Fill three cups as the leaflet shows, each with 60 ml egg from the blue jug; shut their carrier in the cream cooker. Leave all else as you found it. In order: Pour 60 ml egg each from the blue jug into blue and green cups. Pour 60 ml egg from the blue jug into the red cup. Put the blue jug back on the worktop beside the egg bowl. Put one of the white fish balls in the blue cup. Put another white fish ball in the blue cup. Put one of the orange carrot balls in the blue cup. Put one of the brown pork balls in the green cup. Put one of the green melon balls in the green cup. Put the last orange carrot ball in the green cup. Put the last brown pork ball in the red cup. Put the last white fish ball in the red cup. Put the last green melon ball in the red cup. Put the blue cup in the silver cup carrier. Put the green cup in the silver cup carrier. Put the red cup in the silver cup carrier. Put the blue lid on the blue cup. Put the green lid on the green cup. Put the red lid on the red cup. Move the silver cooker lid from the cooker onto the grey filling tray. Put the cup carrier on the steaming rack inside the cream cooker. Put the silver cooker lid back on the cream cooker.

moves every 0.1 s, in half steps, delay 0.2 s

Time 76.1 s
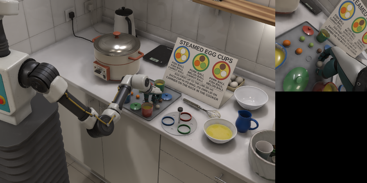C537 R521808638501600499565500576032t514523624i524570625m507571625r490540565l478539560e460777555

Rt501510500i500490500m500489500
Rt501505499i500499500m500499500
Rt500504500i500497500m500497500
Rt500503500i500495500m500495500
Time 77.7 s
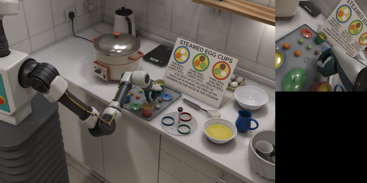C537 R521801638501600499565500576014t515533624i524562625m506561624r490540560l479539555e463774555

R453468511500472502500t501509497i499494498m500497499
R445484514500466502500
R441494516500464502500t501511497i499493498m500496499r499501499l500501499
R439498516502464502500t501510497i499494498m500497499
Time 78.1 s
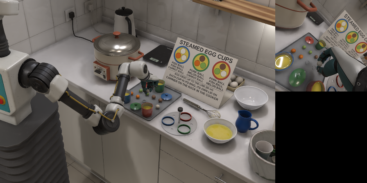C537 R515788639501600499554500584014t515532624i524562625m506561624r490541558l479540552e467770553

R441496516502464500500t501511497r500501499l500501499
R441496516500464500500i499493498m500496498r500502499
R441496518500462502500t501512496m500495498
R441494518500464502500
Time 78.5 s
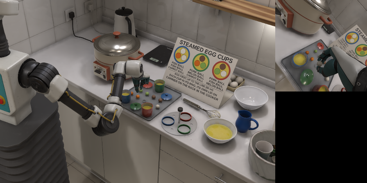C537 R503788643501600500530500595014t515532624i524562625m506561625r490541557l478541551e466771552

R445498516500466500500t501513496i498492498
R451502513500470500500t500509498i498494499m500497499
R461514509500478502500i499493498
R478526504500486500500
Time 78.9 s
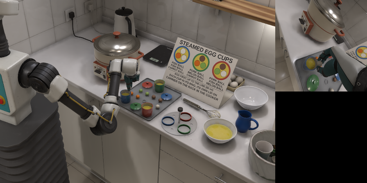C537 R491788646500600500503500600014t515533624i524562625m506561625r490543556l478542551e464774556

R490528501t501510497i499494498
R496514502
hold
R498496500
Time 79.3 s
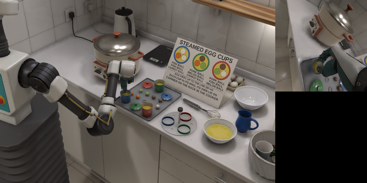C537 R486793647500600500492500600015t514532624i524562625m506561625r490543556l478542551e460777557

hold
Rt501505499i499497499m500498499
Rt500499500i500499500m500499500
Rt500498500i500502500m500502500
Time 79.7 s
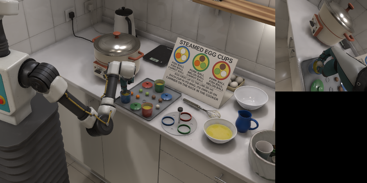C537 R486793647500600500492500600014t514532624i524562625m506561625r490543556l478542551e460777558

Rt500496500i500504500m500505500
Rt500493500i500508500m500509500r500499502l500499501
Rt501494500i500506500r500497503l501497503
Rr500499505l501498505
